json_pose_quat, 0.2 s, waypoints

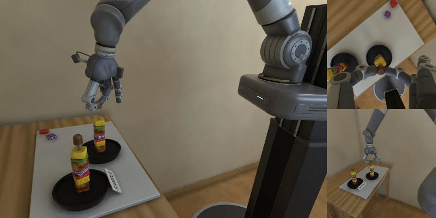R 680 0 197, 17 -12 -98, -34 -94 6, 15, tips 0 -22 157, 30 106 172, 0 16 159, -30 99 175. Base. Camera 548 671 443, -13 -93 -35, -99 11 7
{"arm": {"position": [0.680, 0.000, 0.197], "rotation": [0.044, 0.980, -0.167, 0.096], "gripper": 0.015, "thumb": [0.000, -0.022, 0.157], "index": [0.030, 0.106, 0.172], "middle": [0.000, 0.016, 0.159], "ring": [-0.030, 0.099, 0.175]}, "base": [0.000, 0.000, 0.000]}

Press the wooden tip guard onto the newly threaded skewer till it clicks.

{"arm": {"position": [0.680, 0.000, 0.191], "rotation": [0.044, 0.980, -0.167, 0.097], "gripper": 0.000, "thumb": [0.000, -0.007, 0.149], "index": [0.030, 0.108, 0.170], "middle": [0.000, -0.010, 0.143]}}
